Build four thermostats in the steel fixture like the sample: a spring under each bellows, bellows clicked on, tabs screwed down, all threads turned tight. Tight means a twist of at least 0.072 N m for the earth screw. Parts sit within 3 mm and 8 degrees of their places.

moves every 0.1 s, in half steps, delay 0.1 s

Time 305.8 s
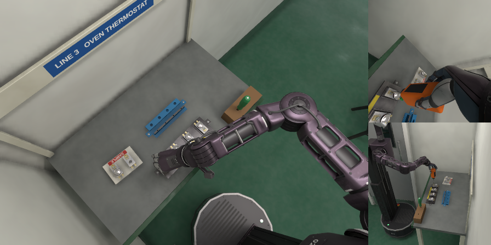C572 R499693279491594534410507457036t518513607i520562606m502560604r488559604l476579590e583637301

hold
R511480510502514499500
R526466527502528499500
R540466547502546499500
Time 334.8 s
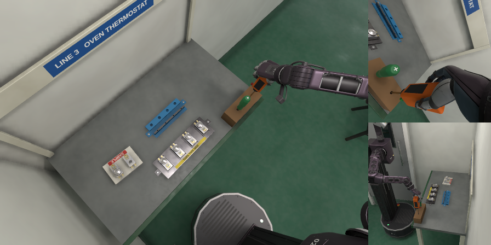C572 R588689356528593524422507562036t518512607i520561605m502559604r489558604l476579590e653626305

R501518497e493500503
R500512496e498504501
Re498502501
R498496496
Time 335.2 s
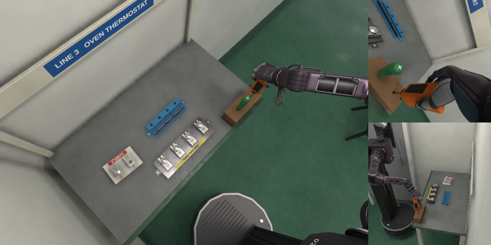C572 R589692356528593524422507562036t518512607i520561605m502559604r489558604l476579590e652626305

hold
hold
R498518496
R498540496
R501546497
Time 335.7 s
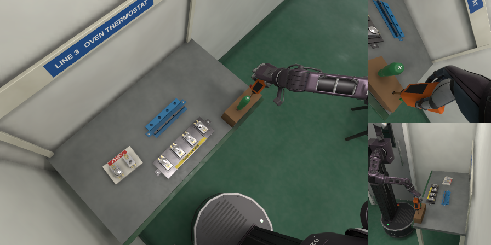C572 R588693356528593524422507562036t517512607i520561605m502559604r489558604l476579590e652627305

R499536498
R498522496
R500512496
hold
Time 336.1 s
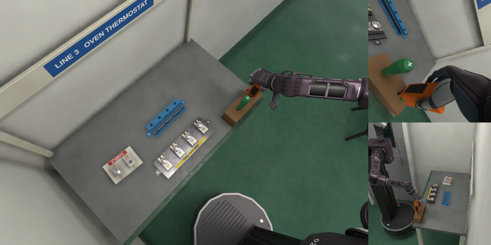C572 R588702356528593524422507562036t517512607i520561605m502559604r489558604l476579590e649629306

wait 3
R499500498t497518498i500493499m501493498r500496499
Rt501500500i500499500m500499500r500499500
Rt500498501i500502500m500502500r500502500
R500496496t500497501i500504500m500504500r500504500l501502499
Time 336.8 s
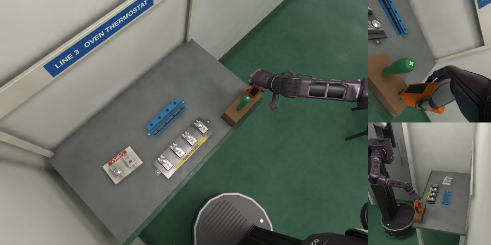C572 R588702356528593524422507562037t517511607i521561605m502560604r489559604l476579590e649629306

R501480497t499498500i500505500m500505500r500505500
R499460498l500502499
R499442498
R498432496t500499500i500501500m500501500r500502499
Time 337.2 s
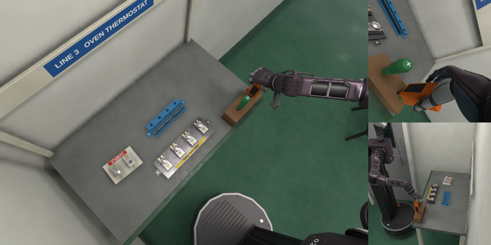C572 R589699356528593524422507562047t517507607i521567606m502565604r489564604l477581589e651628306

R499430494t498494499i499511500m500512500r500511499l500499501
R499434483t497495499m501512501r500515499l501498501
R504450456t497497498i498508500
R507466430t497499498r500506499l500499500
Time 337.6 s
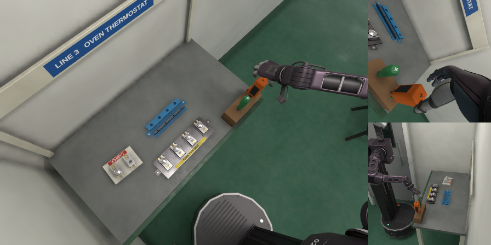C572 R589687355528593524422507562055t516504607i520572606m502571605r489570603l476581589e654625304

R509482425i498501500
R507490439t499499499
R503496459
R501500473t500499500r500499500l500500501
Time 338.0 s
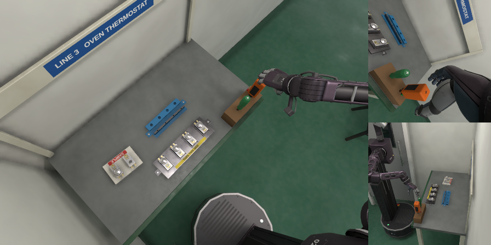C572 R590680342527593524422507562063t513502605i518578606m503577605r489579602l477579590e660625301

R499500485
hold
hold
hold
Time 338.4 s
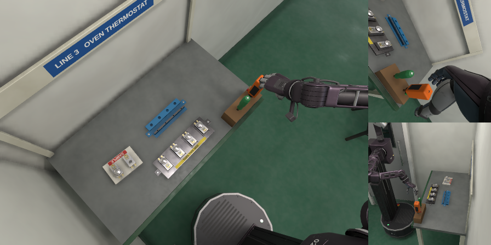C572 R590680338528593524422507562064t513501605i517578606m503577605r489578602l477579590e661625300

hold
hold
R497502499
hold
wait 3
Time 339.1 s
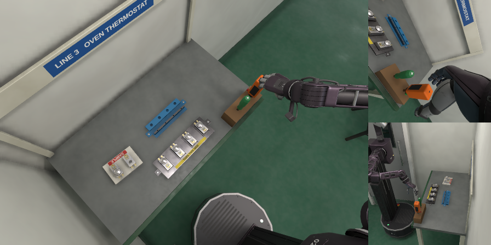C572 R590681339528593524422507562064t513501605i517578606m503577605r489578602l477579590e661625300

hold
hold
hold
hold
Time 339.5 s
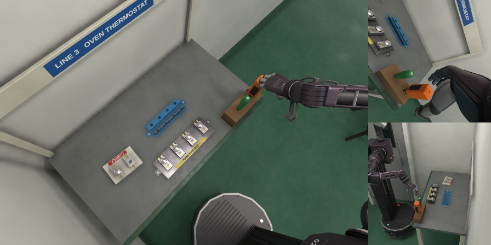C572 R590681339528593524422507562064t513501605i517578606m503577605r489578602l477579590e661625300

hold
hold
hold
hold
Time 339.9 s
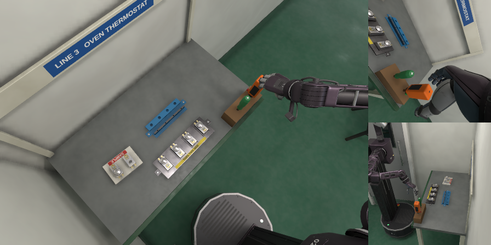C572 R590681339528593524422507562064t513501605i517578606m503577605r489578602l477579590e661625300

done
